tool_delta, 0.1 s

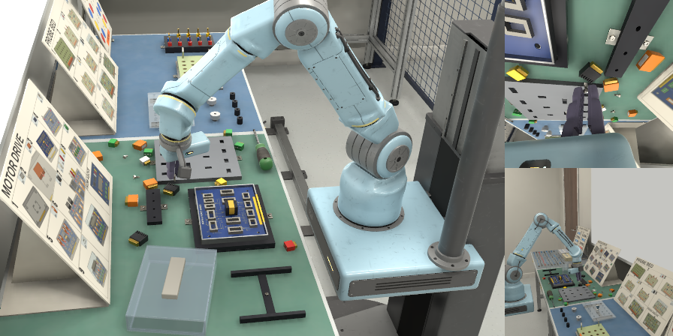R -151 798 1203, -10 98 16, -86 -1 -51, 8. Base. Camera 852, 2 54 84, 100 -4 0

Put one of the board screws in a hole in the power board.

R524487492502482504493 B500500500
